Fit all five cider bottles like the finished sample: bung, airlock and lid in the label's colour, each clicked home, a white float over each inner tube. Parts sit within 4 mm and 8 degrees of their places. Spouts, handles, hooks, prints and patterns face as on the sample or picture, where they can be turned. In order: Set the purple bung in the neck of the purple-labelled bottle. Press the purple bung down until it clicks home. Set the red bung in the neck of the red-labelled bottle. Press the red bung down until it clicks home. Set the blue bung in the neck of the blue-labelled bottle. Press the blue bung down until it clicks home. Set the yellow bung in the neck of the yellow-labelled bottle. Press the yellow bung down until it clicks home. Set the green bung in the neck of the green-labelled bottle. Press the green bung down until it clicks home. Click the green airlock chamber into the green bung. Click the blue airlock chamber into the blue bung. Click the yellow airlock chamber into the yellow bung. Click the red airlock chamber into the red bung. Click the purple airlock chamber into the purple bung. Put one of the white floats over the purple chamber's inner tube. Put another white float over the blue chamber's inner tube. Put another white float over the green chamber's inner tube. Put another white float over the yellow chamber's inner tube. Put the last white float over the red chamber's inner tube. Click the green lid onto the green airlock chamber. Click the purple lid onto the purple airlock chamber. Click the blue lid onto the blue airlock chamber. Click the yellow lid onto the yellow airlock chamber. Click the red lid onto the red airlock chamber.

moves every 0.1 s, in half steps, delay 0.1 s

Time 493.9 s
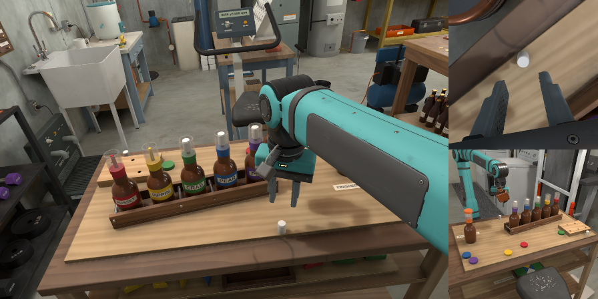C534 R524612359500600500407500536035

R501556496
R500532498
hold
hold
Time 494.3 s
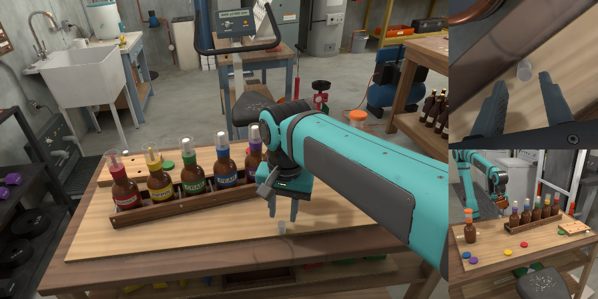C534 R524622359500600500407500536035

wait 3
R498498498
hold
R496498499
hold
hold
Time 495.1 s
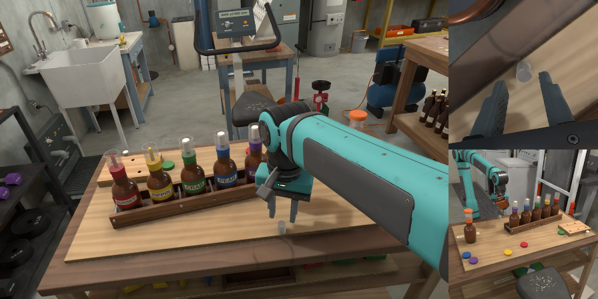C534 R524622359500600500407500536035

R500498498
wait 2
R500508498
R500518498
R500528498
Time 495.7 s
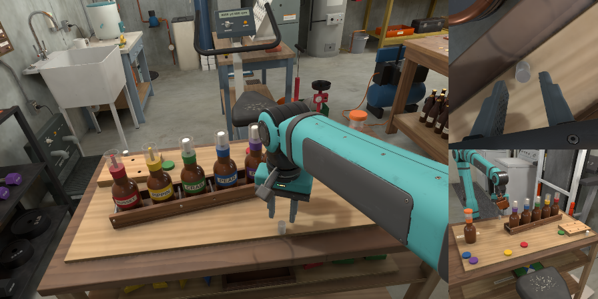C534 R523622359500600500407500536035

R500530498
R500526498
R500518498
hold
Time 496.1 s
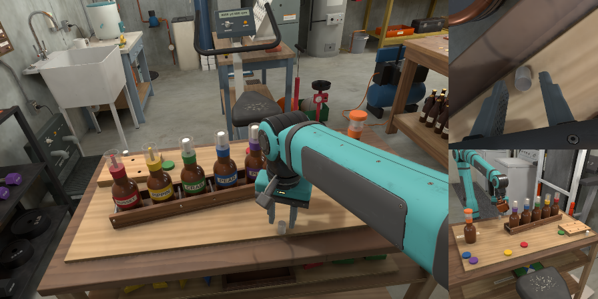C534 R523627359500600500407500536035

hold
hold
R500498498500500500480
hold
hold
